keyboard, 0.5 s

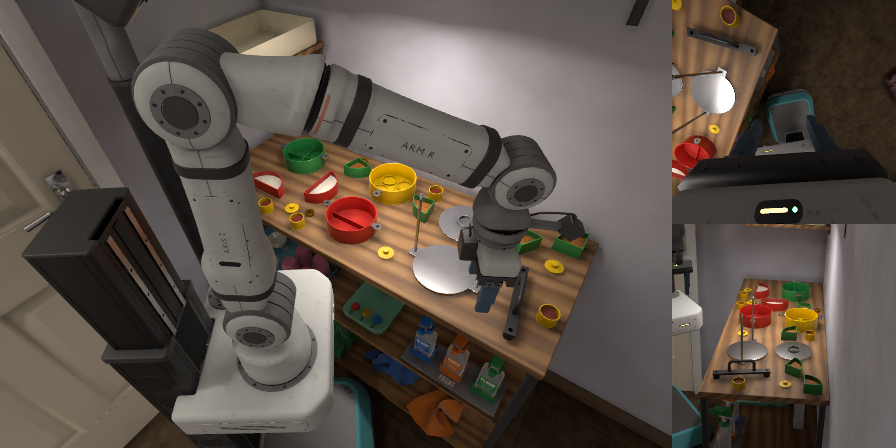R 193 511 366, 0 100 0, -12 0 -99, 63. Base. Camera 810, -5 70 72, 100 7 0

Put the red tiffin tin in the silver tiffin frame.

> a51 f50 w115 e9 x41
